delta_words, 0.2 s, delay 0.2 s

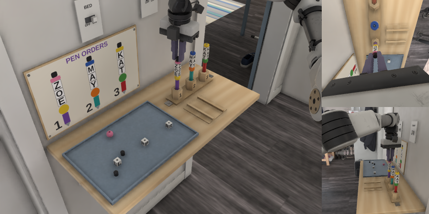R 52 497 835, 0 100 0, 84 0 -54, 12. Camera 670, 0 65 76, 100 1 0

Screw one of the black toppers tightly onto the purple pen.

R down 2 cw 54 close 4
